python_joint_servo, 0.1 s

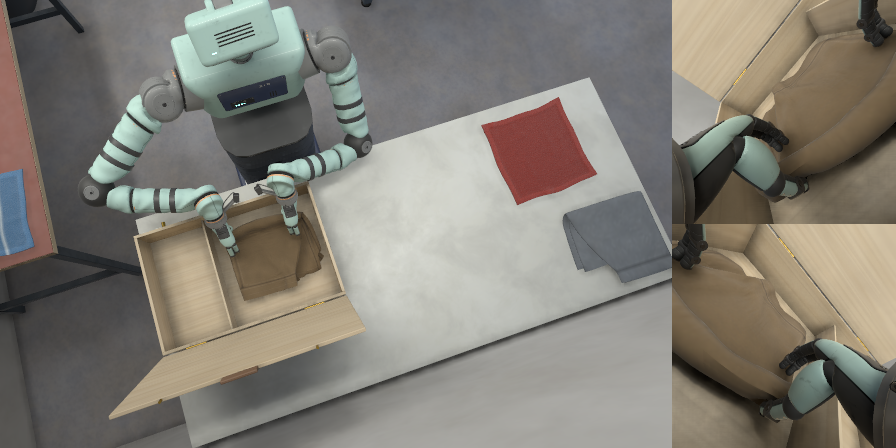R joints 51 69 -66 132 53 -87 109, 426 -210 843, 0 -1 -100, 100 0 0, 49, tips 12 8 105, 18 70 105, 3 70 105. L joints 45 14 -54 112 52 -130 114, 425 -16 844, 0 0 -100, -100 2 0, 49, tips 12 -8 104, 18 -71 105, 3 -70 106. Torso joints 235. Base. Camera 747 17 2243, -19 7 -98, 31 95 1
right.servo_j([0.896, 1.200, -1.157, 2.301, 0.927, -1.525, 1.898])
right.gripper.move(0.049)
right.move_thumb(0.012, 0.008, 0.105)
right.move_index(0.018, 0.070, 0.105)
right.move_middle(0.003, 0.070, 0.105)
left.servo_j([0.793, 0.253, -0.940, 1.950, 0.912, -2.266, 1.987])
left.gripper.move(0.049)
left.move_thumb(0.012, -0.008, 0.104)
left.move_index(0.018, -0.071, 0.105)
left.move_middle(0.003, -0.070, 0.106)
torso.move(0.235)
base.move(0.000, 0.000, 0.000)

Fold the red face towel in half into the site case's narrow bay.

right.servo_j([0.897, 1.199, -1.156, 2.300, 0.929, -1.527, 1.898])
right.gripper.move(0.057)
right.move_thumb(0.012, 0.004, 0.105)
right.move_index(0.018, 0.075, 0.105)
right.move_middle(0.004, 0.075, 0.105)
left.gripper.move(0.056)
left.move_thumb(0.013, -0.004, 0.104)
left.move_index(0.018, -0.075, 0.105)
left.move_middle(0.003, -0.074, 0.106)
